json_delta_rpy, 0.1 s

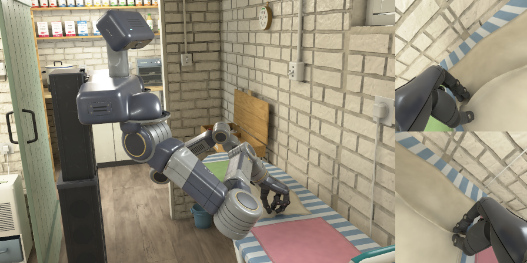R 495 -109 64, 2 0 -100, 100 -5 2, 3, tips 15 28 123, 21 41 122, 5 52 120, -10 40 63, -21 40 57. L 508 131 65, 1 0 -100, -100 5 -1, 23, tips 15 -11 125, 24 -49 125, 6 -49 125, -10 -40 66, -22 -39 60. Base. Camera -4 -1158 651, 22 94 -26, 97 -24 -3

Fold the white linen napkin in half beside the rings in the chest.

{"right": {"position": {"x": 0.0, "y": 0.1, "z": -0.4}, "grip": 0.00, "thumb": {"thumb_x": -0.1, "thumb_y": 2.2, "thumb_z": -0.4}, "little": {"little_x": -0.2, "little_y": -0.1, "little_z": -1.0}}, "left": {"position": {"x": -0.3, "y": -0.3, "z": -0.1}, "grip": 0.00, "thumb": {"thumb_x": 1.3, "thumb_y": -9.7, "thumb_z": -3.5}, "index": {"index_x": -1.2, "index_y": 5.0, "index_z": -2.6}, "middle": {"middle_x": -0.6, "middle_y": 4.9, "middle_z": -2.8}, "little": {"little_x": 0.1, "little_y": 0.4, "little_z": -1.1}}}
